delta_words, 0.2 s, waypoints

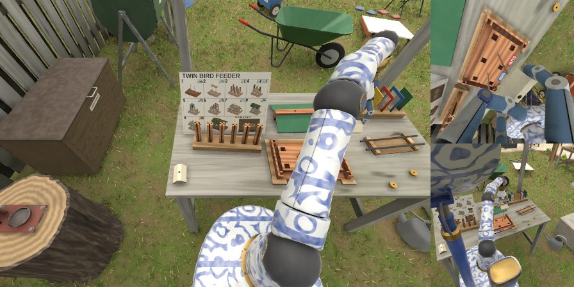R 484 534 506, 1 97 -23, 0 -23 -97, 72, tips 0 28 100, 46 23 149, -46 23 149. Base. Head 0 54. Camera 1593, 0 81 59, 100 0 0

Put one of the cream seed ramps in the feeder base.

R down 4 away 1 tipnear 2 tipleft 1 close 15t500500500i486498499m514498499 B500500500 E500500
